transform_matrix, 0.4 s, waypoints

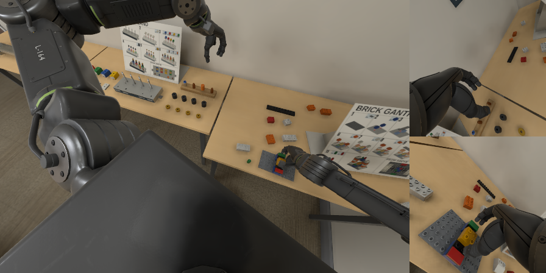R 469 -112 853, 0 -2 -100, 95 31 -1, 56, tips 13 4 105, 20 72 106, 5 73 105, -9 35 50, -18 34 46. L 511 310 1125, 0 0 -100, -98 18 0, 45, tips 12 -10 104, 20 -68 105, 5 -68 105, -8 -34 55, -18 -33 50. Base. Camera 105 41 1416, 38 29 -88, 61 -79 0
right matrix: -0.312 0.950 -0.002 0.469 0.950 0.312 -0.019 -0.112 -0.017 -0.008 -1.000 0.853; gripper: 0.056; thumb: 0.013 0.004 0.105; index: 0.020 0.072 0.106; middle: 0.005 0.073 0.105; ring: -0.009 0.035 0.050; little: -0.018 0.034 0.046
left matrix: -0.178 -0.984 -0.002 0.511 -0.984 0.178 -0.003 0.310 0.004 0.001 -1.000 1.125; gripper: 0.045; thumb: 0.012 -0.010 0.104; index: 0.020 -0.068 0.105; middle: 0.005 -0.068 0.105; ring: -0.008 -0.034 0.055; little: -0.018 -0.033 0.050
base: 0.000 0.000 0.000

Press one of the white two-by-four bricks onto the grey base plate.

right matrix: -0.749 0.662 0.002 0.461 0.662 0.749 -0.006 -0.065 -0.006 -0.003 -1.000 0.915; gripper: 0.080; thumb: 0.013 -0.007 0.105; index: 0.020 0.085 0.105; middle: 0.005 0.085 0.105; ring: -0.009 0.035 0.054; little: -0.018 0.034 0.049
left matrix: -0.178 -0.984 -0.001 0.511 -0.984 0.178 -0.002 0.310 0.002 0.001 -1.000 1.125; thumb: 0.012 -0.011 0.104; little: -0.017 -0.033 0.050
